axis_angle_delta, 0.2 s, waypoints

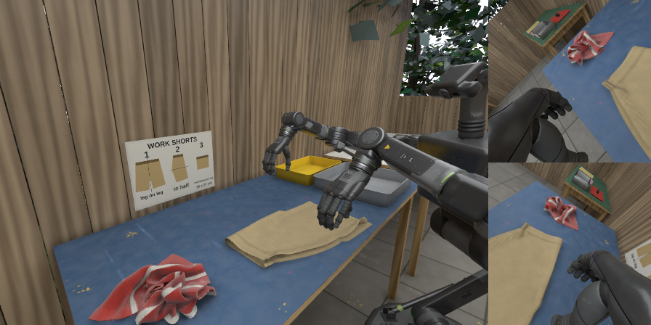R 632 -151 202, -6 8 -99, 79 61 0, 70, tips 15 4 124, 21 89 125, 4 89 125, -13 90 122, -28 92 108. L 520 189 170, 3 -3 -100, -87 -50 -1, 70, tips 15 -4 124, 21 -89 125, 4 -89 125, -13 -90 122, -28 -91 108. Base. Camera 737 789 491, 4 -96 -26, -100 -3 -3

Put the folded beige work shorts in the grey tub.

right position: 0.8 1.2 -2.2; rotation: -0.30 -0.37 -0.88 2.8; gripper: 7.0; thumb: 0.0 0.0 0.0; index: 0.0 0.0 0.0; middle: 0.0 0.0 0.0; ring: 0.0 0.0 0.0; little: 0.0 -0.1 0.0
left position: -0.5 -2.9 -1.2; rotation: -0.30 -0.29 0.91 3.3; gripper: 7.0; thumb: 0.0 0.0 0.0; index: 0.0 0.0 0.0; middle: 0.0 -0.1 0.0; ring: 0.0 0.0 0.0; little: 0.0 0.0 0.0
base: 0.0 -0.1 0.1
